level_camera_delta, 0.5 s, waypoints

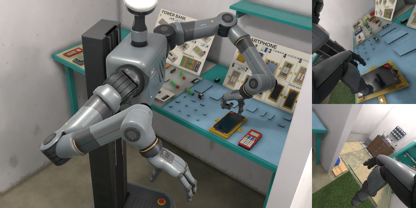R 60 773 710, 0 100 0, 95 0 -32, 96, tips 17 -13 122, 29 106 123, 6 107 125, -18 107 121. L 360 934 1313, 2 100 4, 85 0 -53, 43, tips 17 -5 123, 27 -87 125, 6 -44 75, -13 -40 67. Base. Camera 1026, 1 57 82, 100 -2 0

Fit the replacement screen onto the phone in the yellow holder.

R500500500t500500500i500500500m500500500r500500500 L500431500500500500499t500500500i500500500m500500499r500500499 B500500500
